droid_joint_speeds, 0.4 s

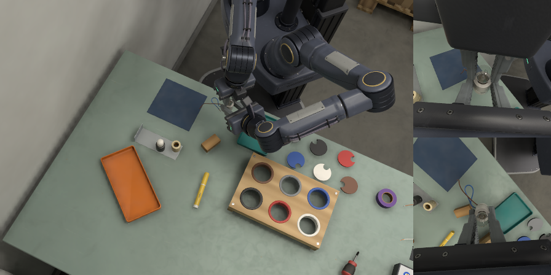R joints -61 68 -1 39 -8 90 149, 359 292 183, 0 0 -100, -100 -4 0, 21. L joints 96 39 81 105 -4 72 -99, 358 295 146, 10 -81 -57, -99 -12 0, 29. Torso joints 492. Camera 782 841 1450, -22 -33 -92, -91 40 8

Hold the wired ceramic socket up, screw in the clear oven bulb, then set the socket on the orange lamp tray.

[-0.04, 0.00, -0.13, 0.01, 0.11, -0.01, 0.75, 0.72, 0.00, 0.00, 0.00, 0.00, 0.00, 0.00, 0.00, 0.79, 0.000]
